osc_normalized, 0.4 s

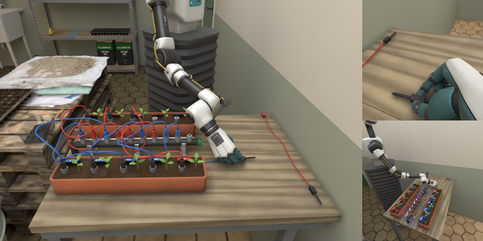R 607 -323 13, 39 54 -75, 80 -59 -1, 0, tips 16 35 124, 17 56 125, 6 44 71, -10 40 63, -21 39 56. Base. Camera 922 -945 586, -60 60 -53, 70 71 1

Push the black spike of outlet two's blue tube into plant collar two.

[0.003, -0.002, 0.027, 0.000, 0.000, 0.000, 1.00, -0.019, -0.097, 0.059, -0.019, 0.094, 0.060, 0.000, 0.001, -0.022, 0.001, -0.002, -0.017, -0.004, 0.000, -0.009, 0.000, 0.000, 0.000]
